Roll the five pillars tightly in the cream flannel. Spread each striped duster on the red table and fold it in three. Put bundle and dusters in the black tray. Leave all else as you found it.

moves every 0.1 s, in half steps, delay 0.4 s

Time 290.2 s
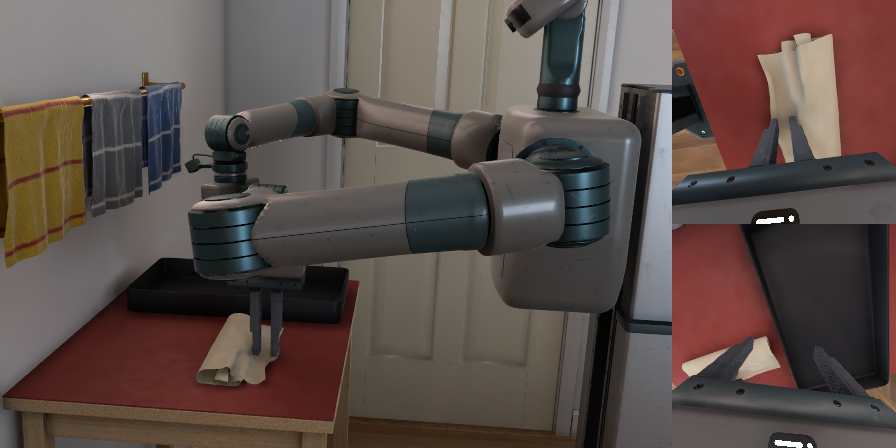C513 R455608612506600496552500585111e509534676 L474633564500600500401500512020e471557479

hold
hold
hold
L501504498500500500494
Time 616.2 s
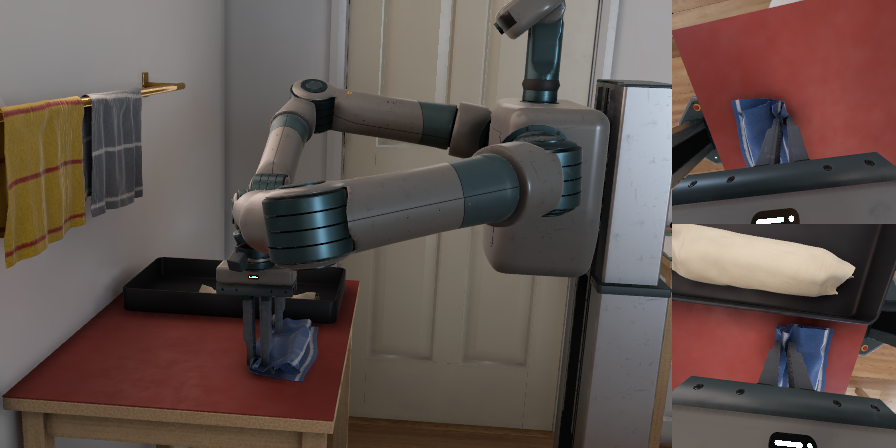C513 R475633592503600499599497488013e491530667 L472633554503600500401503512012e494551474

hold
R508506503501500498500 L508504499
R505506504501500498490
hold
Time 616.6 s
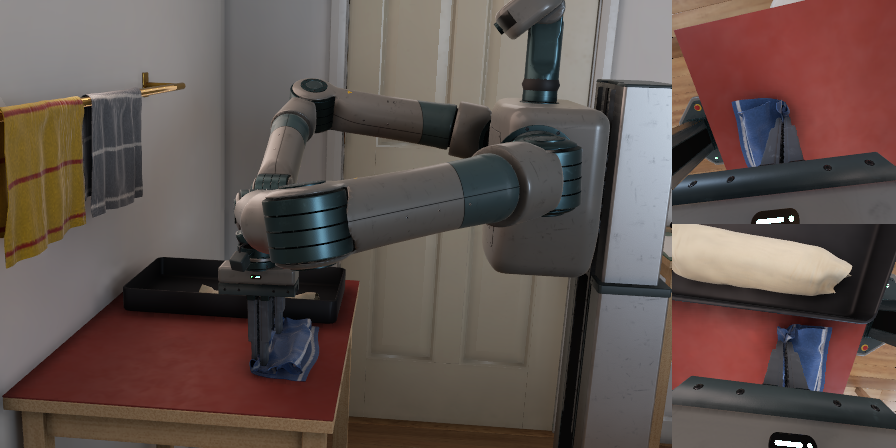C513 R476633591502600499599498488004e491530668 L473633554503600500401503512003e494551474

hold
R508498503 L507498498
R510490503 L508490499500500500500
R513478503502500501500 L511480499
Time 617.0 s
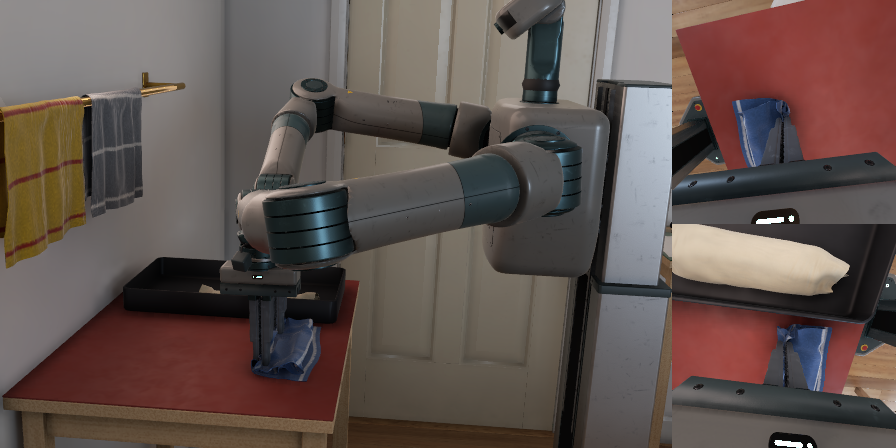C513 R477633591503600499599497488004e491530668 L473633554503600500401503512003e495551474

R514468501500500503500 L513468500500500503500
R514462501 L516460499
R514460501500500503500 L516458499500500503500
R514460501500500503500 L516460499500500503500
R514460501 L514462501
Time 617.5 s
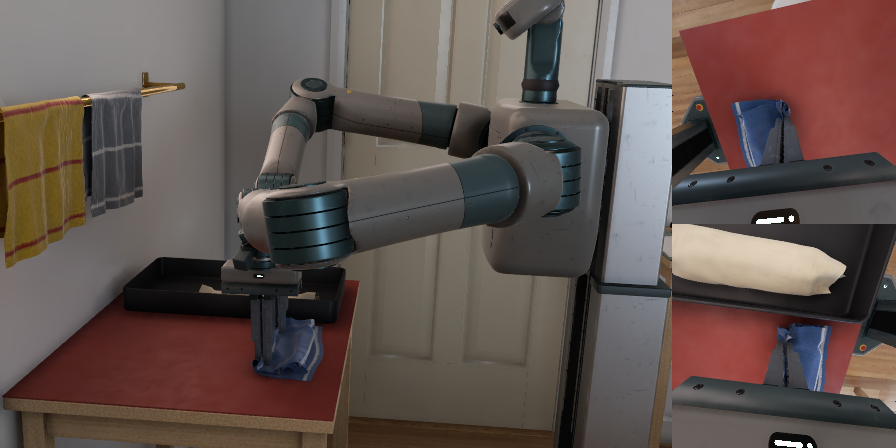C513 R478631591503600499599497488004e491528668 L474631554503600500401503512003e495550473

R513466500500500503500 L512466501500500503500
R510474500e504478498 L510474500
R507484501 L507484501499500502500
hold
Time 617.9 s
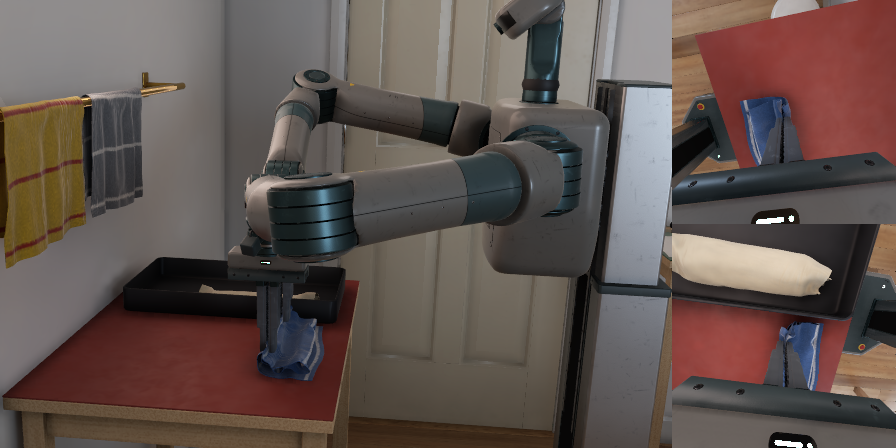C513 R480626591501600499599499488004e492524669 L476626554501600500401501512003e496548472

hold
hold
R503492502 L502490501
R504482501 L503482502
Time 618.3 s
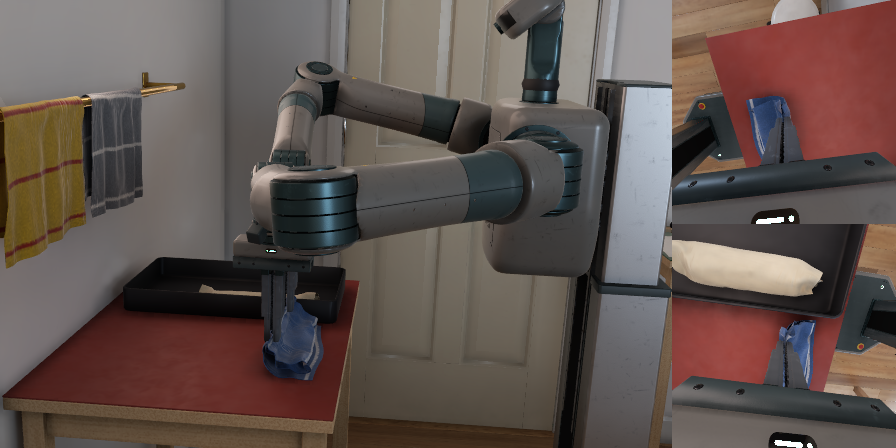C513 R481621591500600500599500488004e493520669 L478621553500600500401500512003e496545471

R506470502 L504470501
R506460502 L504460501500498500500
R505452504500498500500 L504452501
R503448502 L505448504500496500500
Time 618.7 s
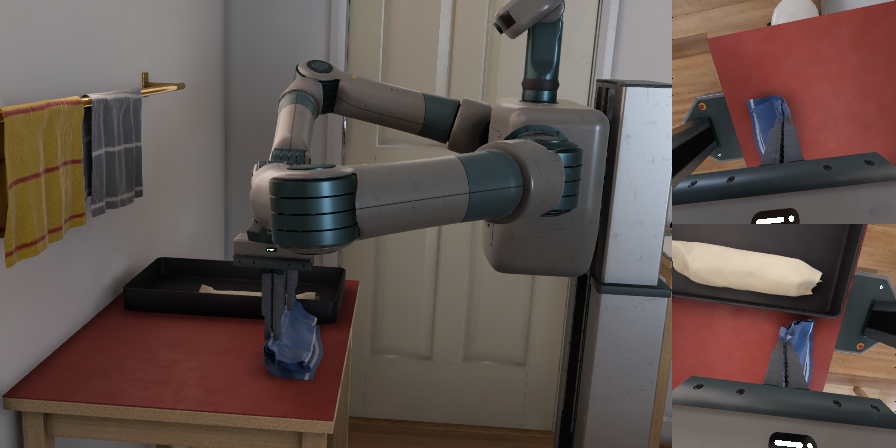C513 R482620591500600500599500488004e493520669 L478621553500600500401500512003e496545471

R502448504500498500500 L505446504e500468500
R502448504502496501500 L505448504500496500500
R500450503 L505450504500496500500
R501452506500494500500 L506452505500494500500
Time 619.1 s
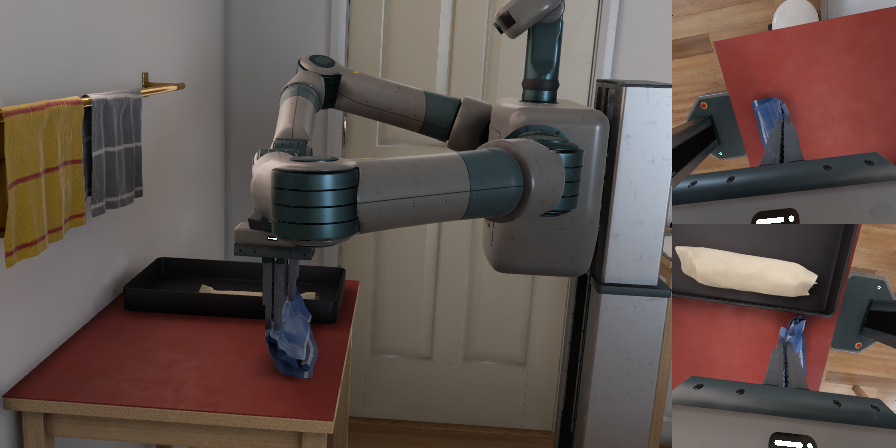C513 R482615591500600500599500489004e494516670 L478615553500600500401500511003e497542471

R495454514500490500500 L506452512500490500500
R488452521500486500500e511478521 L508452519498486499500
R483452532500480500500 L510452530498480499500
R479454540500476500500 L511454539500476500500
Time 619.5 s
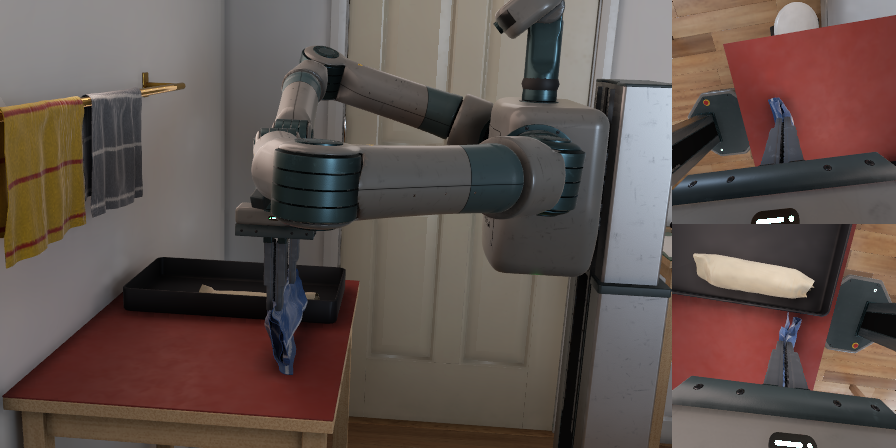C513 R482606591499600500600501491004e495512671 L479607554500600500400500509003e497537471

R476458544500472500500 L512458547499472502500
R472464549500470500500 L512464553500470500500
R471472551502468501500 L512472557500468500500
R470482555502466501500 L511482561500466500500
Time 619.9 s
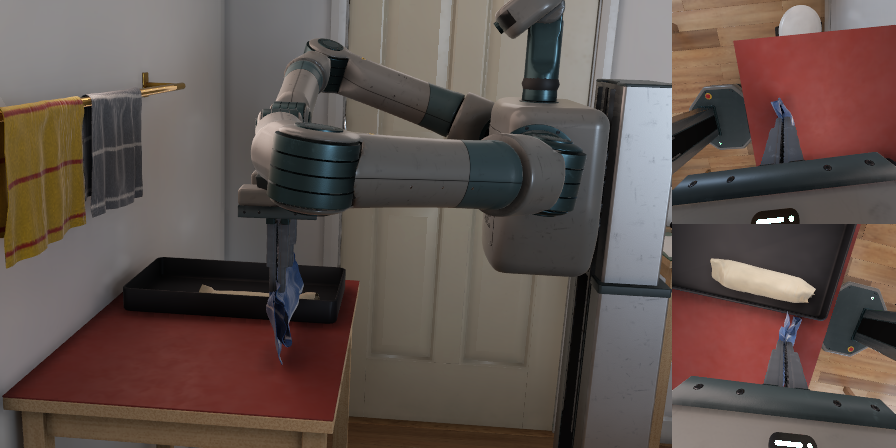C513 R480599594499600500600501498004e497508674 L480599556500600500400500502003e495533473

R466488557502464501500 L510488569500464500500e469476562
R464490563500462500500 L511490577500462500500e467480573
R460492568500458500500 L512492585500458500500e465480584
R459492572500454500500 L512492595500456500500
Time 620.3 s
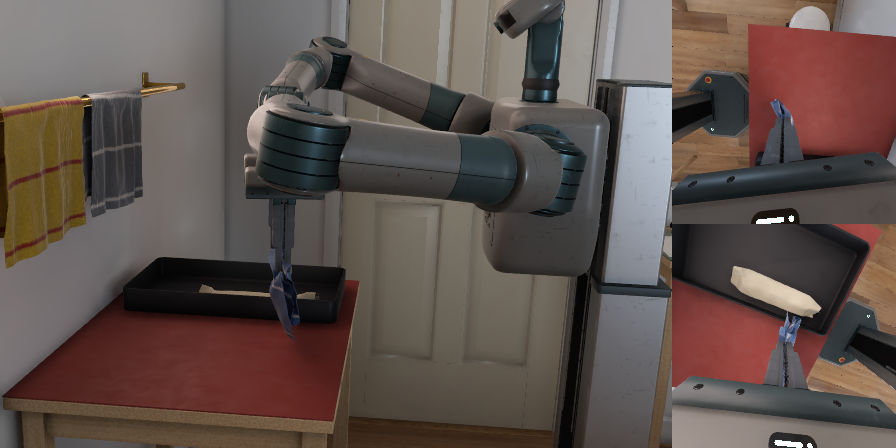C513 R476593602500600500599500514004e499507682 L481593564500600500401500485003e491528480

R455494574502452501500 L512494603502452501500
R457494575502452501500e513520545 L511494607502452501500
R457496575502452501500e514518544 L510496611502452501500
R459496572502452501500e514518541 L509496613502452501500
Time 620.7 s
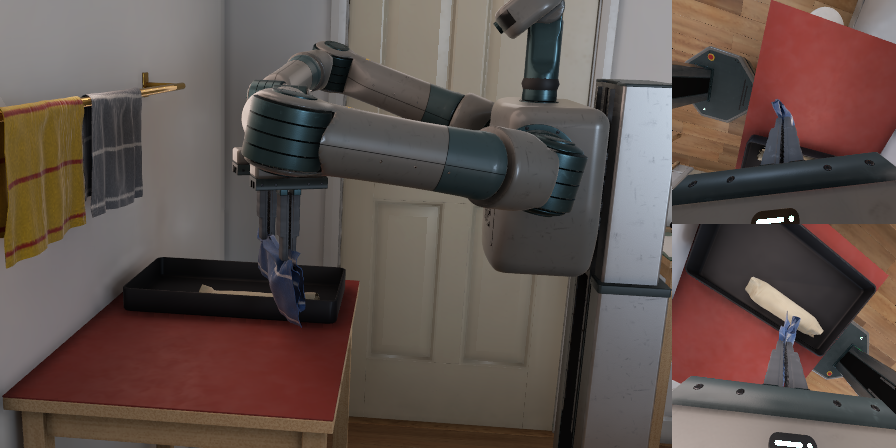C513 R469591613500600500592500538004e502510692 L483591578500600499408500461003e485524496

R463496570502452501500e512520537 L507496612502454501500
R466498567500454500500e511520534 L505498608502456501500
R469498562500456500500e513518533 L505498605502456501500
R471500561500458500500 L505500605502458501500
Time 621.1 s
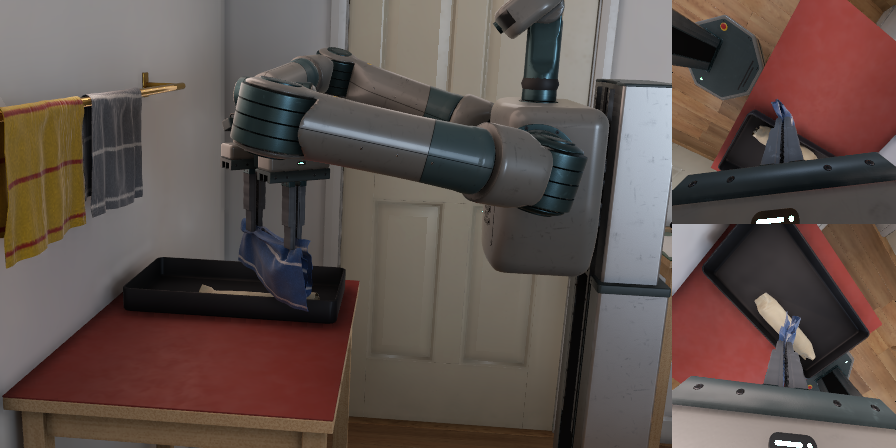C513 R461590625500600500578500562004e504513699 L484591596500600499422500437003e480521514

R474500560502458501500 L505502605502458501500
R476502560502458501500 L504504606502458501500
R479504560502460501500 L502506605502460501500e508498607
R480508558502462501500 L500506604502462501500
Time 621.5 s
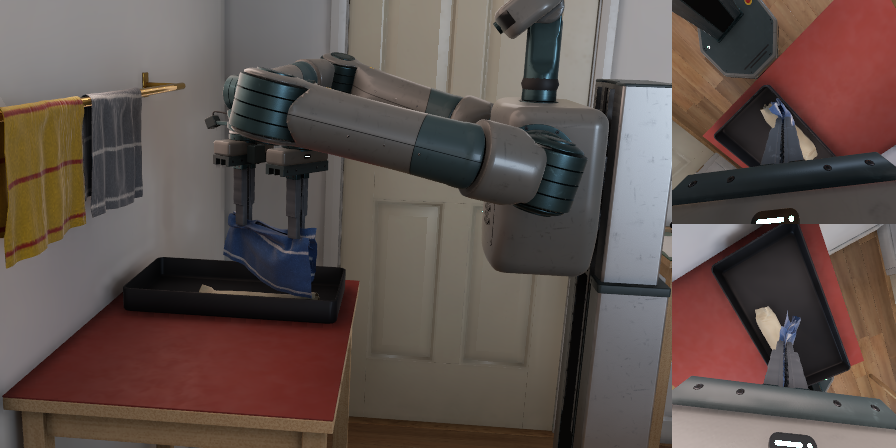C513 R456590635500600500562500578004e506515704 L485590612500600499438500421003e478519528

R484508553500464500500 L499508600502464501500
R486510550500466500500 L499510593502466501500
R489510544500470500500 L499512580502472501500
R492514539502476501500 L499514570502476501500
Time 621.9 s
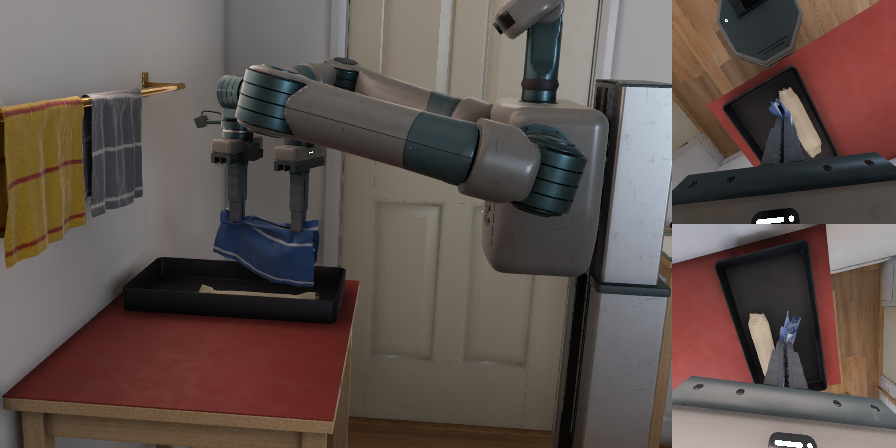C513 R451591645500600500542500591004e508518709 L485591629500600499459499409003e479519546

R494520534502480501500 L500520558502480501500
R497526530502484501500e508518516 L499526550502484501500
R499534524500488500500e504518511 L499534540502488501500
R500538520500490500500 L501536531502490501500
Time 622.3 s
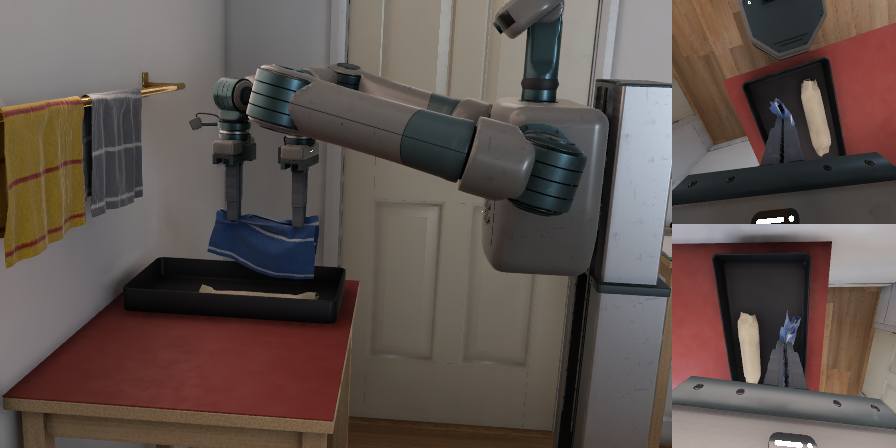C513 R449593654500600500523500597004e510521713 L485593646500600499477499403003e481520561

R500534513 L501534521e506518525
R501526508 L502528514e504516518
R502514504
R503506500500498500500
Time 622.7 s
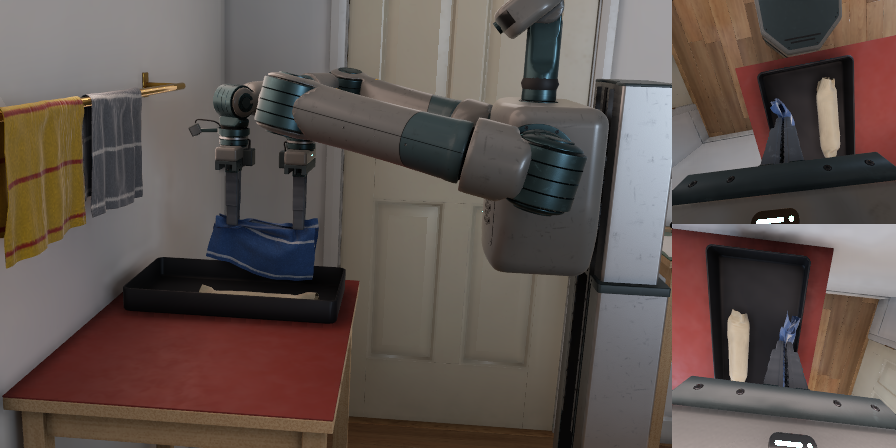C513 R448597660499600500513500599004e511524716 L484597655500600499487499401003e484523570

L503500500
hold
R501498498
hold
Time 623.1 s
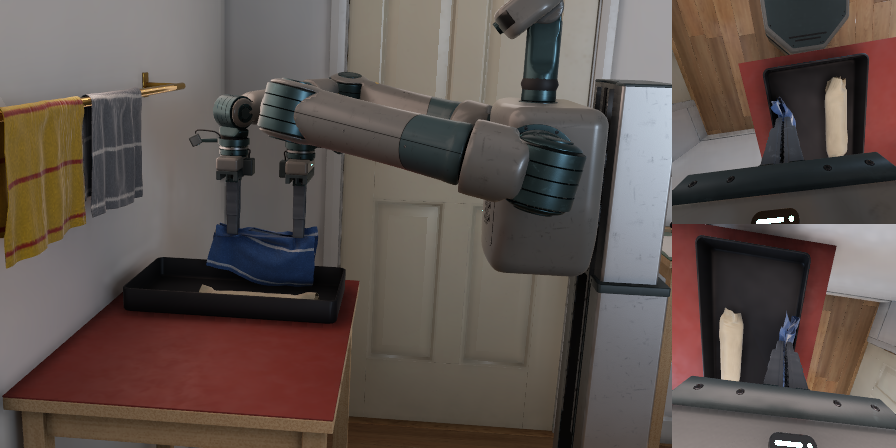C513 R447602662500600500511500599004e512526718 L484603658500600500490500401003e484525574

hold
L502498497
R502496494 L502498494
hold
hold
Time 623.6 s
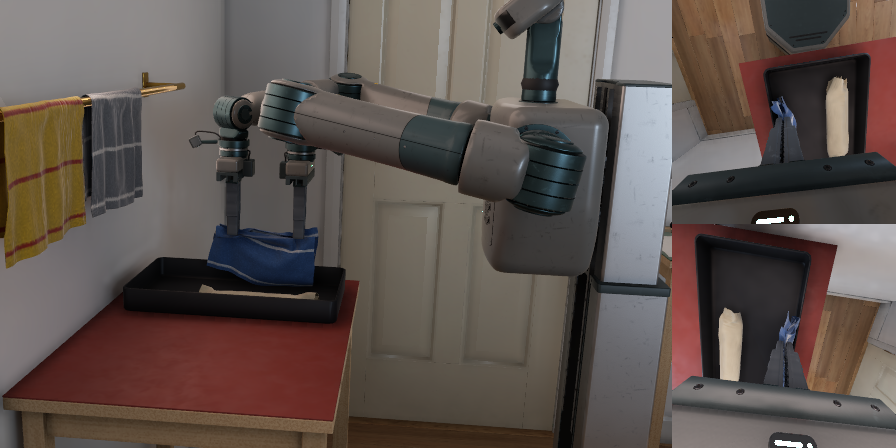C513 R447603662500600500510500599004e512527718 L484603658500600500490500401003e484526574

hold
hold
R502502504 L503502502
R503508510 L504508508
R505514516 L503514515
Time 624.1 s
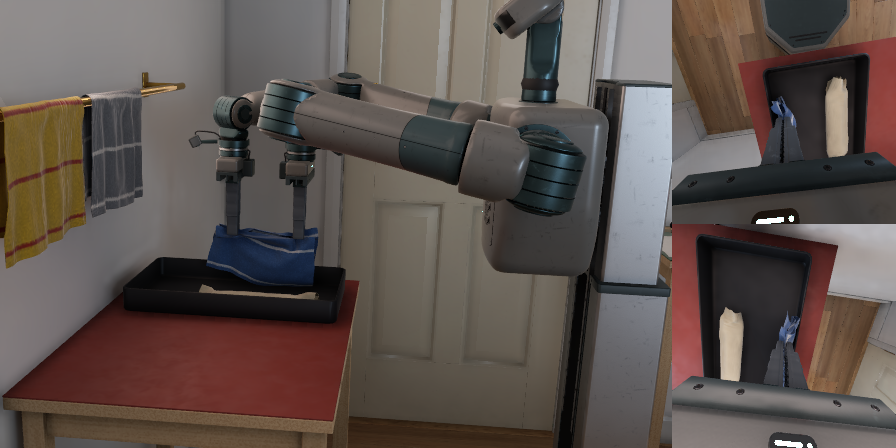C513 R447602662500600500510500599004e512527717 L484603658500600500490500401003e484526573

R505520519 L504520518
R504524518 L504524518
R503528512 L503528512
R502528504 L502530504
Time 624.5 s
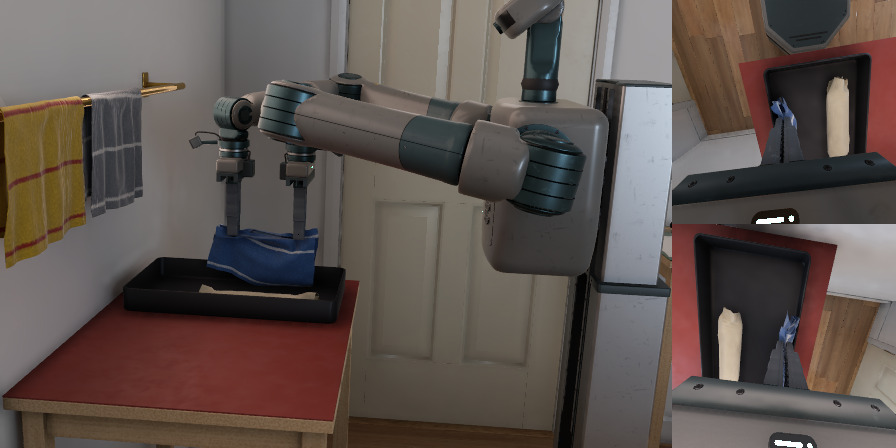C513 R447603663500600500510500599004e512527718 L485604659500600500490500401003e484526574

R502530494 L502530494
R501530483 L501528483
R499528472 L499528472
R497526468 L499528466
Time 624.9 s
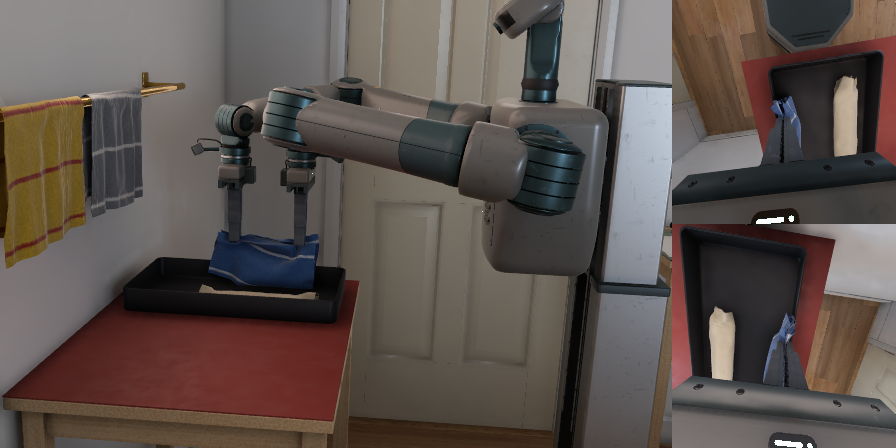C513 R448608666500600500510500599004e513530720 L485608662500600500490500401003e485529577

R497526465 L497528465
R499528466e481512475 L499528466
R499528469 L499528469
R499526469 L499528469e492510478
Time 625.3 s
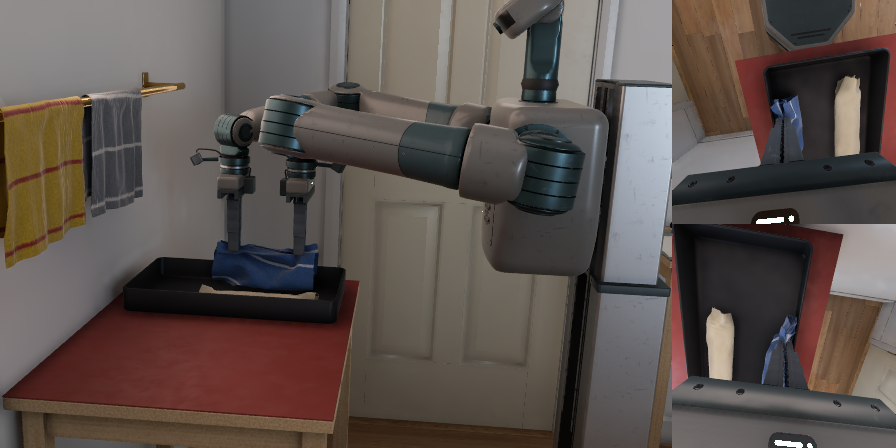C513 R448613663500600500510500599004e512532719 L485613659500600500490500401003e484532576

R497526468 L499528469e492512478
R499528469 L499528469
R498528470 L499528469
R499530472 L499528469
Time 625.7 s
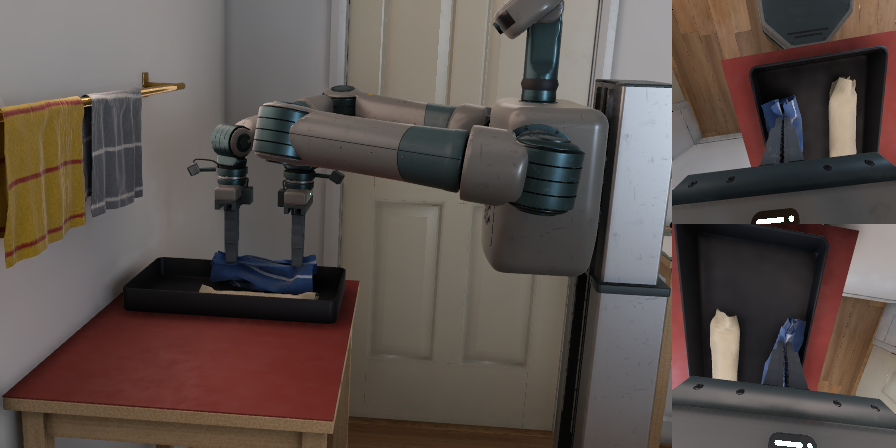C513 R447618658500600500510500599004e509534715 L484618654500600500490500401003e482535571

R499530472 L499528472
R498528473 L498528473
R498526476 L500526477
R499522479 L500522480
